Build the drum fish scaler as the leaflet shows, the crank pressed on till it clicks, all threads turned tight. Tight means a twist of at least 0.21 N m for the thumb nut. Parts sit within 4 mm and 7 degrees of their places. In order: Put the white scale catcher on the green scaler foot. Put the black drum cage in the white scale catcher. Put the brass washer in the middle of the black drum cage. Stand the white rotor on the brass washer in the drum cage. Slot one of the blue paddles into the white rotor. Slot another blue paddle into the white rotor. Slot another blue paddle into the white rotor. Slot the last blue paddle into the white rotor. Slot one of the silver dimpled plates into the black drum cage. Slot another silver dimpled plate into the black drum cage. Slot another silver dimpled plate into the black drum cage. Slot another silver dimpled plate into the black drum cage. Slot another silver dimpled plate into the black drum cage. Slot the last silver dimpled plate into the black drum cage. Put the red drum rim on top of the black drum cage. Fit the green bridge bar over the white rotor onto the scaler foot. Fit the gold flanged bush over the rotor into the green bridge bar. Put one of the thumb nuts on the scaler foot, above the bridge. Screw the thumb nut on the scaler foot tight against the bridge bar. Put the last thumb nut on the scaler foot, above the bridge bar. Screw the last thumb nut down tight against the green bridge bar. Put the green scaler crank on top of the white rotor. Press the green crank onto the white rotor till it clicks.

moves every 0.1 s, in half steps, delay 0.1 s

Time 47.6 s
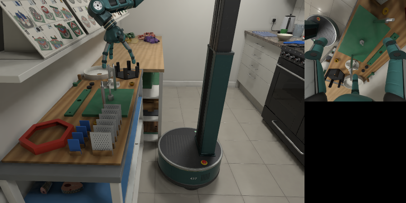C528 R460569487500600500400500503148t500416653i573542653m427542653e494490524

hold
R497502501499498502500
R489506501498492506500
R476512503496482511500
R463520505496468520500
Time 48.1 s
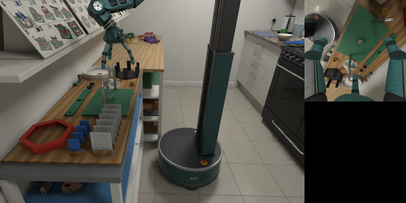C528 R458569487497600499400497498148t500416653i573542653m427542653e494491524

R449522507496456526500
R445524507497448528500e512544502
R444522511501442530500e511550504
R447518514505438529500e514552502
